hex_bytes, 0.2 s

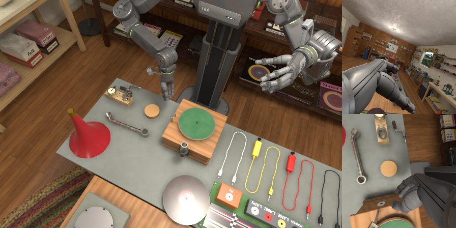R 2 818 583, 16 67 -73, -15 74 65, 19, tips 12 23 105, 18 55 106, 3 55 105, -10 55 102, -23 57 92. L 260 434 407, -94 34 5, 16 28 95, 81, tips 13 10 103, 18 -89 104, 3 -89 105, -11 -90 102, -24 -88 86. Base. Camera 989, 3 85 52, 100 -3 0

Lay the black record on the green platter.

800800800800800800C3A80080080080080080080080080080080080080080080080480380080080080000080080080080080080080080080080080080080080080095184F6B6
